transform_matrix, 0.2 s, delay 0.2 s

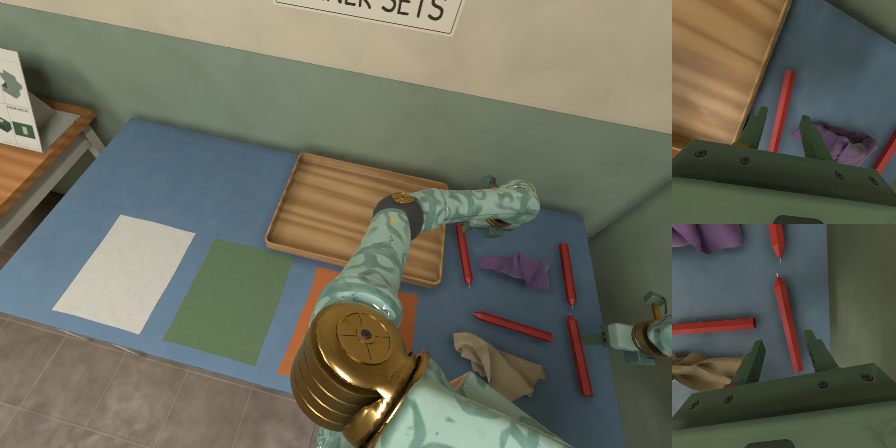R 528 -168 104, 14 8 -99, 49 -87 0, 55. L 607 198 117, 23 14 -96, 59 -81 2, 46. Base. Camera -21 227 874, 44 30 -85, 63 -78 5
right matrix: 0.859 0.492 0.142 0.528 0.486 -0.870 0.076 -0.168 0.162 0.004 -0.987 0.104; gripper: 0.055
left matrix: 0.776 0.589 0.225 0.607 0.573 -0.807 0.139 0.198 0.264 0.021 -0.964 0.117; gripper: 0.046
base: 0.000 0.000 0.000

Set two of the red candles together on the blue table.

right matrix: 0.859 0.493 0.141 0.527 0.487 -0.870 0.077 -0.178 0.160 0.003 -0.987 0.062; gripper: 0.044
left matrix: 0.775 0.590 0.225 0.599 0.574 -0.807 0.139 0.186 0.264 0.021 -0.964 0.070; gripper: 0.043
